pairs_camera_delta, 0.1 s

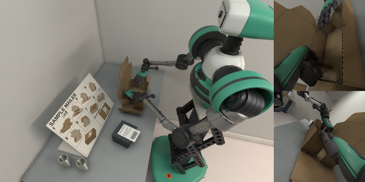R 37 -43 1285, -21 96 21, -23 16 -96, 28, tips 54 105 73, 26 143 97, 5 153 102, -18 145 97, -40 123 85. L -54 70 1127, -34 59 73, 31 80 -51, 0, tips 15 -38 104, 19 -52 108, 7 -45 62, -10 -43 56, -22 -41 51. Base. Camera 878, 2 -72 -69

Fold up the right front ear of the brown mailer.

R: position x=-5 y=+7 z=+6 rotation rx=+0.7 ry=+0.8 rz=-0.5 grip=+5 thumb thumb_x=+0 thumb_y=-5 thumb_z=+8 index index_x=+0 index_y=+0 index_z=+0 middle middle_x=+0 middle_y=+0 middle_z=+0 ring ring_x=+0 ring_y=+0 ring_z=+0 | L: position x=+0 y=+10 z=+7 rotation rx=-0.6 ry=+0.4 rz=-0.5 thumb thumb_x=+5 thumb_y=-17 thumb_z=-9 index index_x=+4 index_y=+17 index_z=-14 middle middle_x=+0 middle_y=+1 middle_z=+1 ring ring_x=+0 ring_y=+1 ring_z=+0 little little_x=+0 little_y=+0 little_z=+0 | base forward=+0 left=+0 turn_left=+0.0
